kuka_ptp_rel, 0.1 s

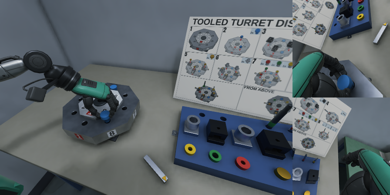R joints 140 87 -80 118 85 -112 48, 372 -401 307, 0 1 -100, 90 -43 0, 96, tips 15 -12 123, 21 106 124, 4 106 125, -13 107 122, -28 104 102. L joints 62 97 -50 129 115 -58 -33, 384 260 72, 0 0 -100, -49 87 0, 26, tips 15 -24 124, 24 -65 126, 6 -65 125, -10 -42 56, -22 -42 51. Torso joints 218. Base. Head 17 32. Camera 154 26 382, 72 25 -65, 29 -96 -5

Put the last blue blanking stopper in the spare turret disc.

L: PTP_REL {A1 -0.22, A2 0.05, A3 -0.24, A4 0.01, A5 -0.14, A6 0.35, A7 -0.20}
L: GRIP(11.0)
